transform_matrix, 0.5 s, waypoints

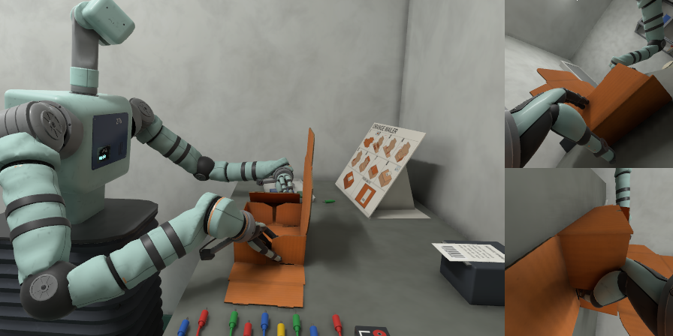R 541 -148 20, 67 0 -75, 13 98 12, 0, tips 11 34 103, 18 44 104, 3 46 104. L 561 125 67, 10 -71 -69, -10 69 -72, 81, tips 13 9 104, 18 -88 105, 4 -88 105. Base. Camera 540 -849 368, -8 98 -20, 100 8 0
right matrix: -0.735 0.133 0.665 0.541 0.176 0.984 -0.002 -0.148 -0.655 0.116 -0.747 0.020; gripper: 0.000; thumb: 0.011 0.034 0.103; index: 0.018 0.044 0.104; middle: 0.003 0.046 0.104
left matrix: -0.990 -0.098 0.102 0.561 -0.142 0.685 -0.714 0.125 0.000 -0.722 -0.692 0.067; gripper: 0.081; thumb: 0.013 0.009 0.104; index: 0.018 -0.088 0.105; middle: 0.004 -0.088 0.105
base: 0.000 0.000 0.000

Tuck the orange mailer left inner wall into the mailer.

right matrix: -0.748 0.136 0.650 0.542 0.180 0.984 0.003 -0.147 -0.639 0.119 -0.760 0.018; thumb: 0.014 0.049 0.097; index: 0.017 0.035 0.101; middle: 0.004 0.042 0.102
left matrix: -0.990 -0.102 0.100 0.559 -0.143 0.705 -0.694 0.072 0.001 -0.702 -0.713 0.089; gripper: 0.052; thumb: 0.013 -0.014 0.107; index: 0.018 -0.074 0.108; middle: 0.004 -0.081 0.106
base: 0.000 0.000 -0.001
